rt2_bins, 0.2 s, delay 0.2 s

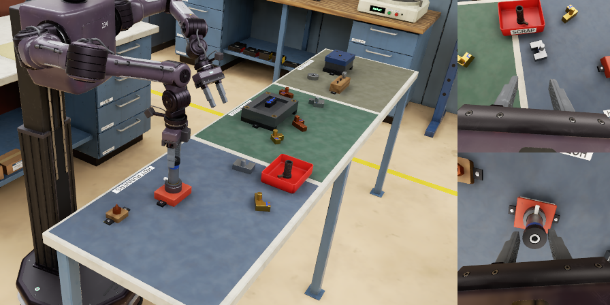R 472 -114 139, 0 0 -100, -12 99 0, 46. L 479 234 202, 57 -24 -79, -39 -92 -1, 50. Base. Camera 1049 -1357 964, -27 83 -50, 93 35 8

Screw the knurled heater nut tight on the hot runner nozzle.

0 128 128 128 128 128 207 148 128 128 128 128 128 128 138 128 128 128
